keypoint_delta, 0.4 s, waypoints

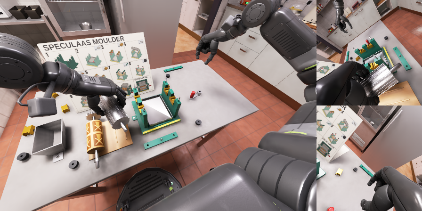R 225 255 477, 0 100 0, -54 0 84, 23, tips 15 20 125, 15 73 126, 6 44 74, -10 40 66, -21 40 59. L -140 304 210, 0 100 0, -82 1 -57, 49, tips 16 -15 124, 20 -79 125, 3 -78 125, -13 -78 121, -28 -87 110. Base. Camera 1268, 5 80 60, 100 -6 0

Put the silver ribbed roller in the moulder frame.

R500500501503501495498501502t500500500i500500500m500500500r500500499l499500500 L530460530527500493473500507t500461488i500523495m501513497r500506499l500499500 B500500500
